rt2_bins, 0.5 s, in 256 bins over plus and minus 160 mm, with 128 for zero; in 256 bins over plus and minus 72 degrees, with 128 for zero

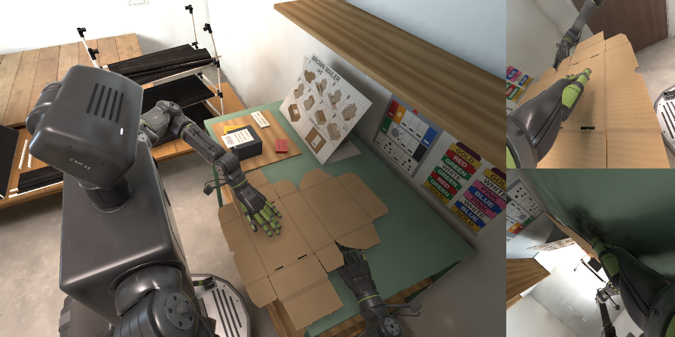R 540 -137 883, 7 80 60, 24 57 -79, 28, tips 57 104 74, 26 141 100, 5 154 102, -17 145 97, -40 121 88. L 336 95 780, 6 -17 -98, -36 92 -18, 28, tips 56 -104 74, 26 -141 100, 4 -153 101, -17 -140 104, -40 -123 85. Base. Camera 139 -376 1611, 26 62 -74, 92 -40 -1

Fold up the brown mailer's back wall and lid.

0 128 128 128 128 128 128 179 127 128 128 128 128 128 128 128 128 128 128 128 128 128 128 114 107 125 125 127 164 179 128 128 128 128 128 128 128 128 128 128 127 127 128 128 128 128 128 128
